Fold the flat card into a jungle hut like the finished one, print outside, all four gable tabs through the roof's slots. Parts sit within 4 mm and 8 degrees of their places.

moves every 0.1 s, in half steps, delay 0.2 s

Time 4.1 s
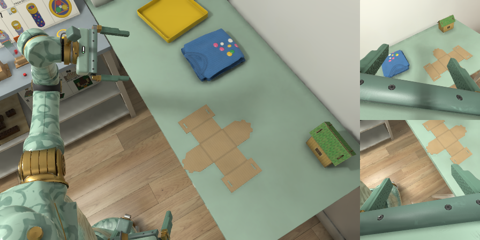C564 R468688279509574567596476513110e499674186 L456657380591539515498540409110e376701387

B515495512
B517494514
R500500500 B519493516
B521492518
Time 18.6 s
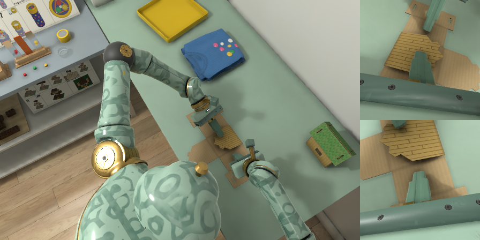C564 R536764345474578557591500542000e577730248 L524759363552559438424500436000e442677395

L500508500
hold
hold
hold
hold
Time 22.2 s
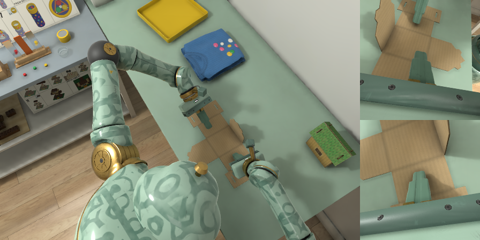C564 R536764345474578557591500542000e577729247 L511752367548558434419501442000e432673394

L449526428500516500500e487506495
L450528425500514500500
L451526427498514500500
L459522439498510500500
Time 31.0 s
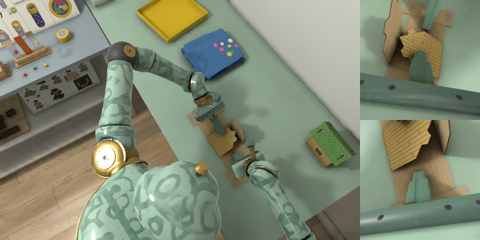C564 R537764345475578557591499542000e577729247 L524756365547559434418501442000e444676395

R496502499e500502502 L457482500e459486492
R496492501e501500506 L459490509498500500500
R495486503 L464498520498496500500
R496482507500502500500 L470504530498494500500
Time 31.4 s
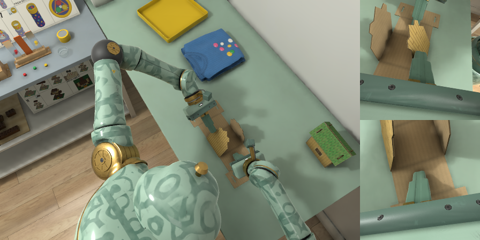C564 R537764345475579556591499542000e577729248 L516750365547559434418501442000e433672394

R493484511 L476510540500492500500
R493488513500502500500 L484518552500492502500
R491494514 L488524567498490500500
R490496518500502500500 L491530580498486500500
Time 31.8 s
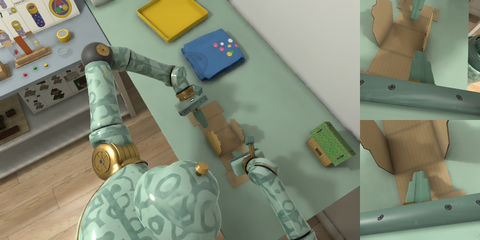C564 R536761346475579556591500541000e577728250 L509751371550558436421501439000e426674392

R489500522500502500500 L492534588500484500500
R486502525500502500500 L492532586500486500500
R483504529500504500500 L493526572500488500500
R482504531 L496520552
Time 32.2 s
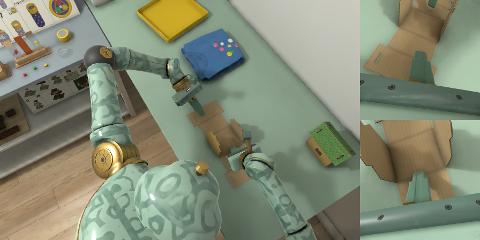C564 R534760350476579556592500540000e575727254 L508757387556558440427500432000e427678394

R489502520 L498510526
L500504508
hold
R499500498
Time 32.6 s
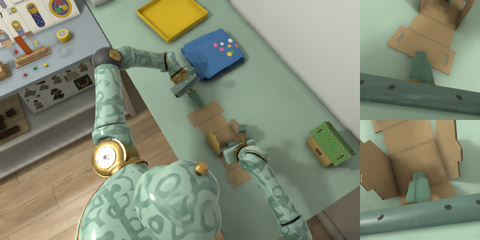C564 R531761356476579557592500538000e571727260 L507761399559557443430500428000e432682395

hold
R499508498500502500500 L500506500
R499512498 L502514500500502500500
R498514500 L501518502
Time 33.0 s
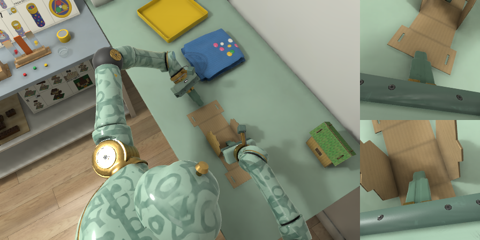C564 R531761356477579557592500538000e571727260 L507761399559557443430500428000e432682395

R500514500 L502514500
R498512500 L503506495
R500510498 L505502489
L505500489
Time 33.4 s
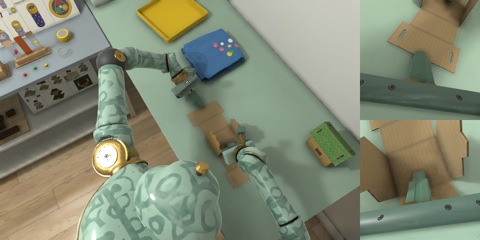C564 R531764356477579557593500537000e571729259 L507764399558557442430500429000e434684395

L504498493
L503494495
L503488495
L506480493
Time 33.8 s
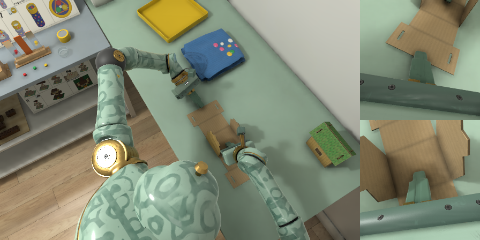C564 R531764356477578558593500538000e571729259 L508764398558558443430500429000e434683395

L506472491
L509468486
R498510500 L511466480
L514466475
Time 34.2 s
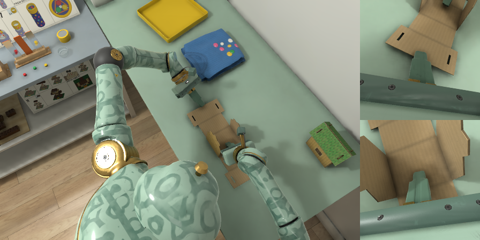C564 R531764356477578558593500537000e571729259 L508760398558558443430500429000e432681395

L517468471
L520474468
L517482471
L511492480
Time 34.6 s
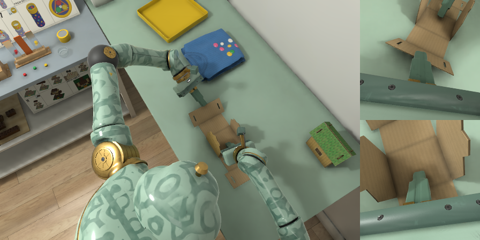C564 R531764356477579558593500537000e571729259 L510753394558558443430500429000e429678394

L506500491
hold
hold
L492500517
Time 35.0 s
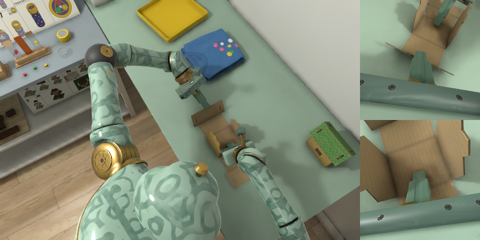C564 R531764356477578558593499537000e571729259 L512750390558558442430500429000e429676393

R498512500 L480502534
L473518547
L472538549
L479554536
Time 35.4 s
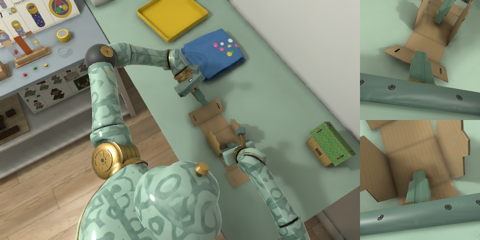C564 R531764356477578558593500537000e571729259 L510750394558558442430500429000e428677393

L487556522
L497540505
L503520495
L509506486
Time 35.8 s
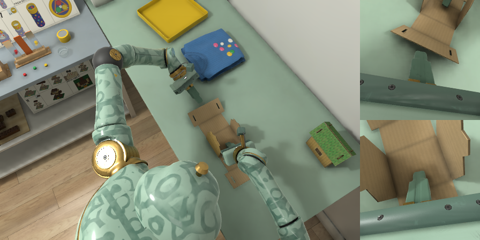C564 R531764356477578558593500537000e571729259 L506760401558557442429500429000e433682395

L511498478
L512486474
L512476474
L512478474
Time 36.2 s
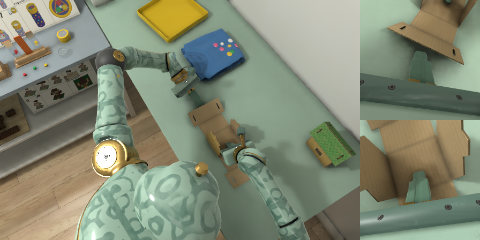C564 R531764356477578558593500537000e571729259 L508763399558557442430500429000e434683395

L514484475
L513498478
L510508484
L507514487
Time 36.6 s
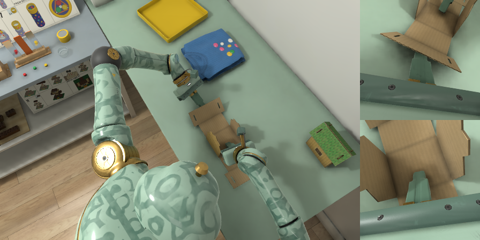C564 R531764356477578558593500537000e571729259 L510759393558558443430500429000e431680394

L507510489
L504498491
L504484491e497484497
L507468487
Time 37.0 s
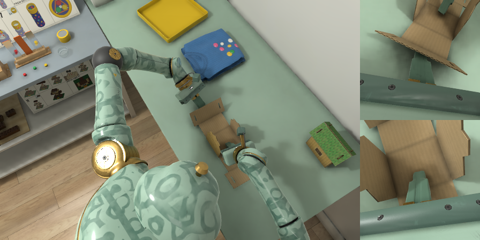C564 R531764356477578558593500537000e571729259 L512761390558557442430500429000e432681395

L513458480
L517454473
L522454466
L527458457
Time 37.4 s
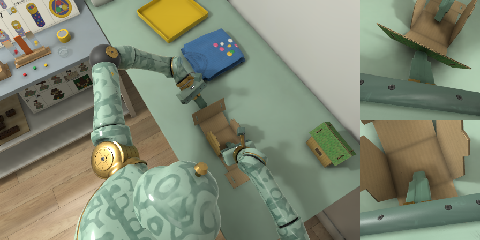C564 R531764356477578558593500537000e570729258 L513755387558558442430500429000e431677394

L527466453
L525478455
L524486458
L520494466
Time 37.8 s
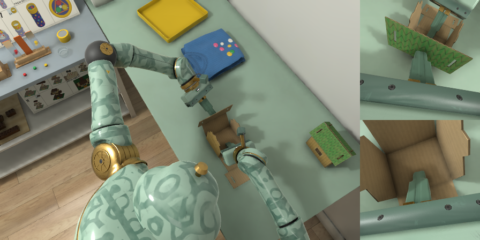C564 R531764356477578558593500537000e570729258 L518746379558558443430500429000e430672393

L517498473
L511500480
L508500483
L508494485
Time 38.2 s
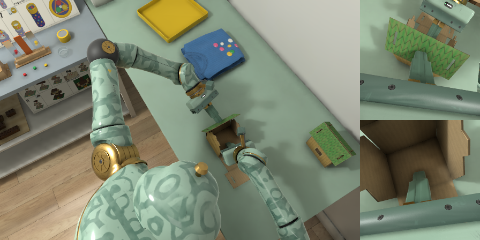C564 R531764356477578558593500537000e570729258 L523745371558558443430500429000e432670393

L508486485
L510482484
L510482484
L509486486
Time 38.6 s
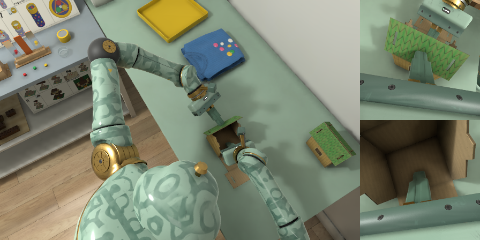C564 R531764356477578558593499537000e570729258 L524743368558558443430500429000e433669393

L507492487
L504496491
L503500495
L503506497
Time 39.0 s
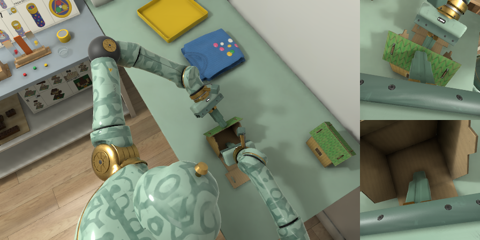C564 R531764356477578558593500537000e570729258 L526740365558558443430500429000e434667393

L503510497
L503514497
L502514499
L502516499
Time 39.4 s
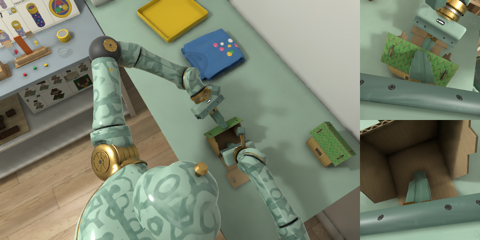C564 R531764356477578558593500537000e570729258 L527741364558557442430500429000e435667393

hold
L502516499502500500500
hold
R500510500 L500514498
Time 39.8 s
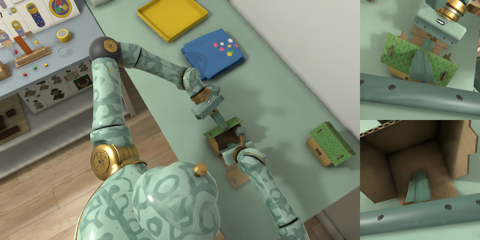C564 R531764356477578558593499537000e570729258 L527741364559557442430500429000e435668393

R503498495 L500512498
R507484487 L498508500
R511476480
R511476478
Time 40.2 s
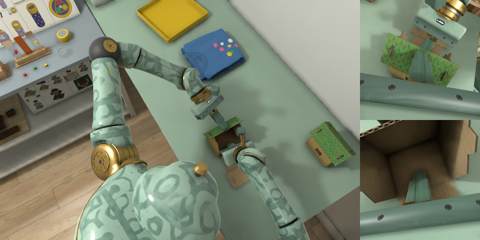C564 R531764355477579557593500537000e571729258 L527741364559556442430500429000e434668393

R516484475504504501500
R519490470508508502500
R524498460511510505500
R527502453513512505500e513532429
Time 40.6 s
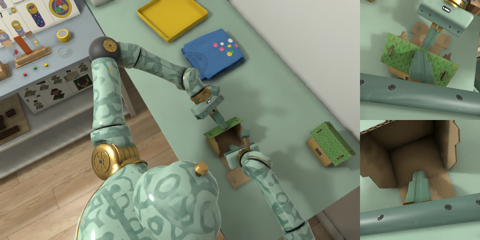C564 R533759351478578558593499536000e574727254 L526741364559557442430500429000e434668393

R535504440518518504500 Le508496500
R541506431521522505500
R545506424523522507500
R542506426523522507500
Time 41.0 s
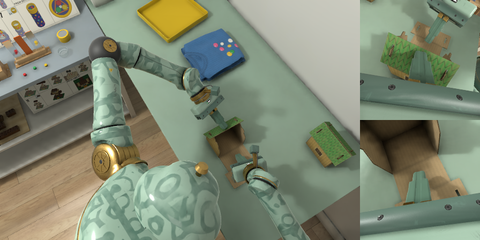C564 R539759340482571568596499527000e577733239 L526741364559557442430500429000e434668393

R537506439518516504500
R527506455512510503500
R514504477
hold
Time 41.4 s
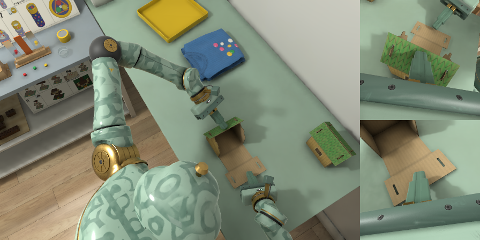C564 R548760325490559580599499512000e576738214 L526741364559557442430500429000e435667393

hold
hold
hold
R502506499 L499510498
R502514499
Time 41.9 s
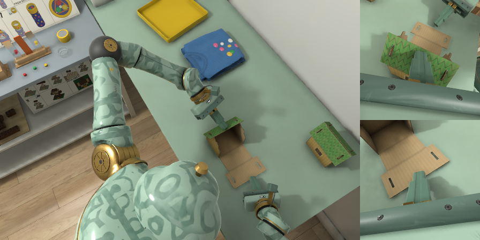C564 R549761322492557582599500510000e575738209 L526741364559557442430500429000e435667393

R502516499e491510494
R500514500
R497508505
R494502509
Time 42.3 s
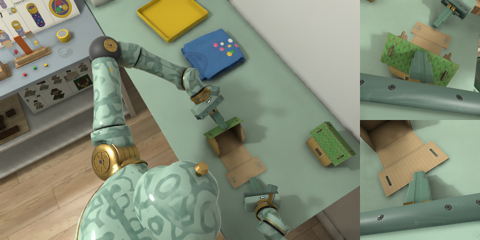C564 R550763322491557582599500511000e575739209 L526741364559557442430500429000e435667393

R496498509
R499496506
R499492506
R497488505
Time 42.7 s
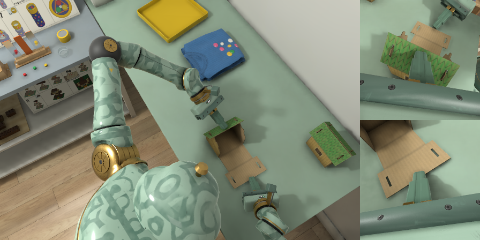C564 R549764322492558581599500510000e574740210 L526741364559557443430501429000e435667393

R496480507
R494474509
R492468515
R489466520
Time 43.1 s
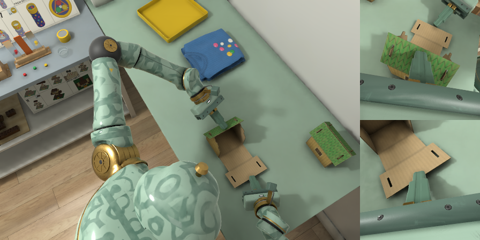C564 R549761323492558581599500510000e575739211 L526741364559557443430500429000e435667393

R486466525
R483468529
R483474529
R483482527
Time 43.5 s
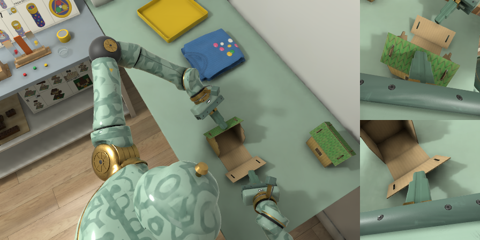C564 R547754326492558581599500510000e576737215 L526741364559557443430501429000e435667393

R490490518
hold
hold
hold
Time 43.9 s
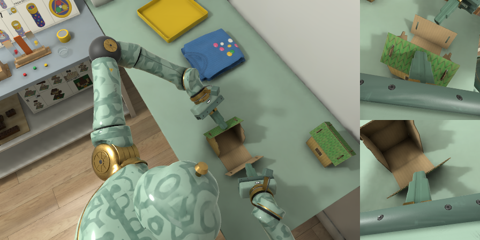C564 R545750331492557582599500510000e577737222 L526741364559557442430500429000e435667393

R510498484
R521498464
R527516453e503494435
R527540453
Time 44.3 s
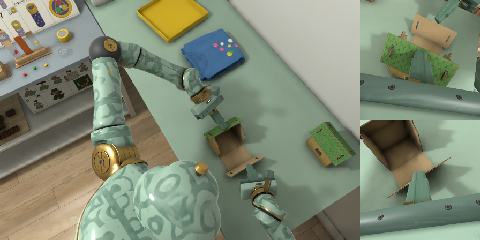C564 R546750328492557582599500510000e577737221 L526741364559557442430500429000e435667393

R523554464
R513556478
R503540495
R496522507
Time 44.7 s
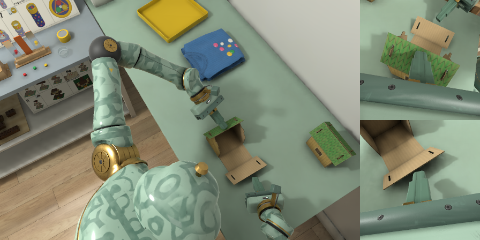C564 R551758320491557582599500511000e577736208 L526741364559557442430500429000e434667393

R490508516
R487498522
R482486525
R482476525
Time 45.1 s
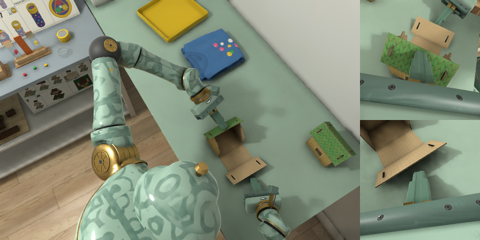C564 R550763321491557582599500511000e575738208 L526741364559557442430500429000e435667393

R482476525
R484484525
R487498522
R490508518
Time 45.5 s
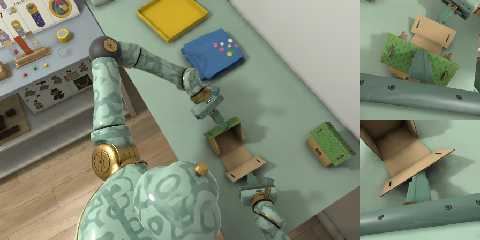C564 R546758327492557582599500510000e574740215 L526741364559557442430500429000e435667393

R493512513e487514511
R494510509
R496498507
R496484509
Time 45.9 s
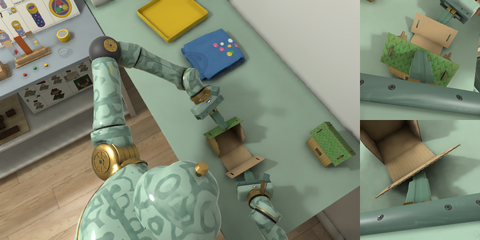C564 R544760330492557581599500510000e573742219 L526741364559557442430500429000e435667393

R492468515
R489458520
R483452527
R479452536
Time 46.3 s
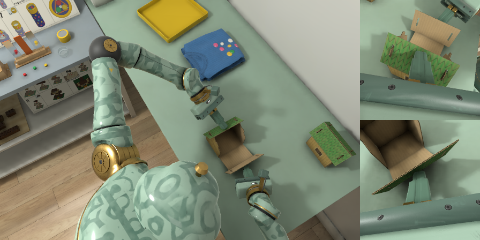C564 R543756332491557581599500510000e573742222 L526741364559557442430500429000e435667393

R475458544
R473466547e487496565
R473476545e482498559
R474486541e482498551
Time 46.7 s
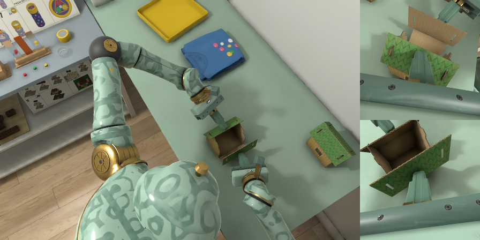C564 R539747340492557581599500510000e574739234 L526741364559557442430500429000e435667393

R480494534e485498540
R483498527e487500530
R489500520e489502522
R490500516
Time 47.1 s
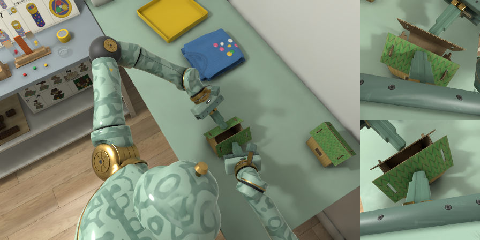C564 R534744349492557581599500510000e570739245 L526741364559557442430500429000e435667393

R492494515
R492486515
R491480514
R492480515
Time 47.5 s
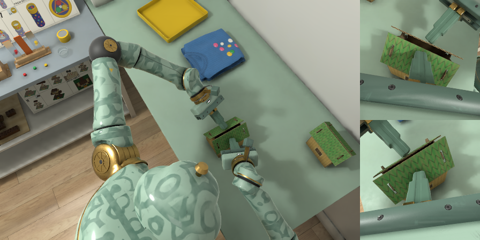C564 R532743352492557582599500510000e568739249 L526741364559557442430500429000e435668393

R493484513
R493490511
R494498509
R496502507
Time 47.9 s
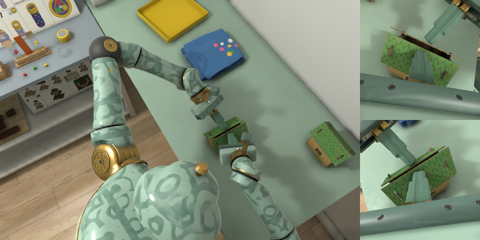C564 R530740355492557582599500510000e568737253 L526741364559557442430500429000e435668393

R497506505
R497510503
R497512503
R497514503
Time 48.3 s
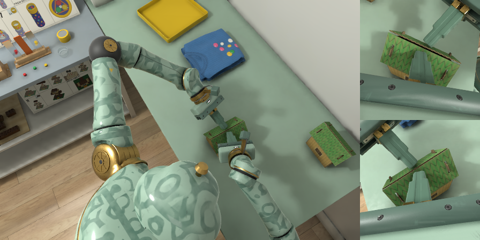C564 R530740356492557582599500510000e567736255 L526741364559557442430500429000e435668393

R499514504
hold
hold
R503500495 L497500505
R507488487 L491488512
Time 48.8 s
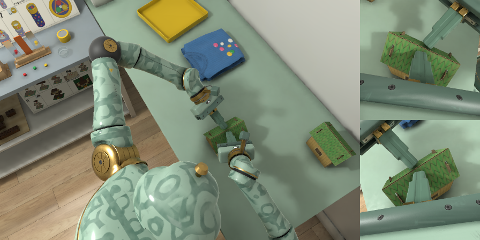C564 R529740357491556582599500510000e567737254 L526741364559557443430501429000e435668393

R510476482 L488474518
R512464476500498498522 L485464519500500500522
R514464475e517486490 L486464523
R514466475498500500540 L486468525500500500533
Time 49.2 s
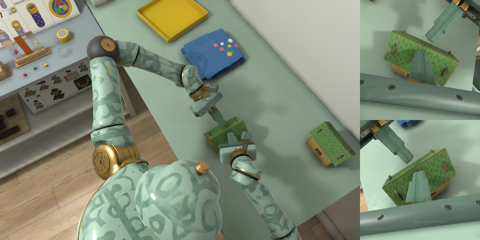C564 R531738355491557582599500510000e569736254 L525738366559557443430500429000e432666392

R514468475498500500529 L484468525
R515468473500500500540 L484466525500502500529
R514470475 L486472523
R513478480 L490478518
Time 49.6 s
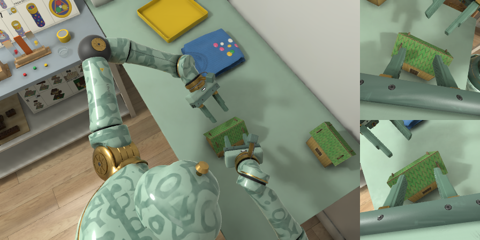C564 R534731349491557581599500511051e573732251 L522731372559557443430500428051e427663390

R507488489 L494488509
hold
hold
hold
